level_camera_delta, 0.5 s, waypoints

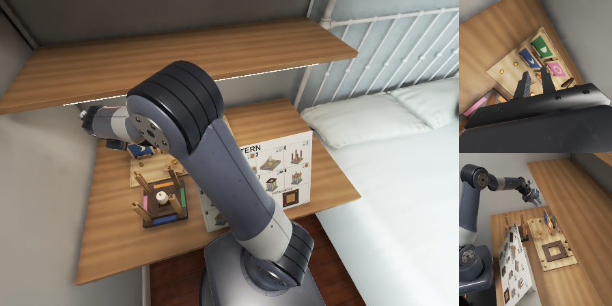R -365 518 462, -22 83 52, 12 -51 85, 24. Base. Camera 735, 0 80 60, 100 0 0

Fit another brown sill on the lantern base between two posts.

R510569682512533520500 B500500500
